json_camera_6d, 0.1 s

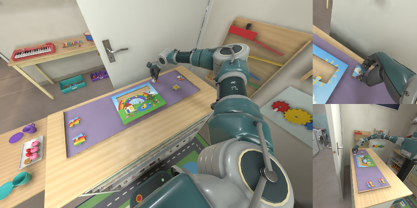R -12 -203 788, 0 63 78, -52 -66 54, 20, tips 15 29 124, 24 64 125, 6 65 126, -10 40 66, -22 39 59. Base. Camera 540, 0 -62 -78
{"arm": {"position": [-0.012, -0.203, 0.788], "rotation": [-0.856, 0.403, -0.324, -0.517, -0.663, 0.542], "gripper": 0.020, "thumb": [0.015, 0.029, 0.124], "index": [0.024, 0.064, 0.125], "middle": [0.006, 0.065, 0.126], "ring": [-0.010, 0.040, 0.066], "little": [-0.022, 0.039, 0.059]}, "base": [0.000, 0.000, 0.000]}

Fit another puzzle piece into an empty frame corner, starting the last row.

{"arm": {"position": [-0.012, -0.197, 0.798], "rotation": [-0.856, 0.402, -0.324, -0.517, -0.663, 0.542], "gripper": 0.019, "thumb": [0.015, 0.030, 0.124], "index": [0.024, 0.062, 0.125], "middle": [0.006, 0.063, 0.126], "ring": [-0.010, 0.041, 0.065], "little": [-0.021, 0.039, 0.058]}, "base": [0.000, 0.000, 0.000]}
